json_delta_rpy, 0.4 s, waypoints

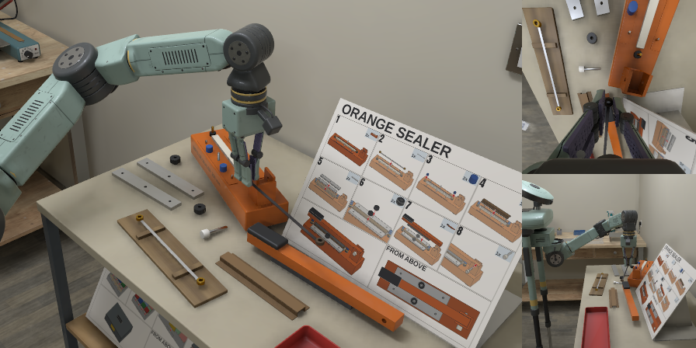R 664 -272 986, -2 -5 -100, 98 -20 -1, 12. Base. Camera -86 -970 1630, 63 56 -53, 68 -73 3

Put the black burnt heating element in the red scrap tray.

{"arm": {"position": {"x": -52.1, "y": -84.9, "z": -13.5}, "rotation": {"roll": 0.3, "pitch": -0.1, "yaw": 3.6}, "grip": 0.00}, "base": {"forward": -0.2, "left": 0.0, "turn_left": 0.0}}
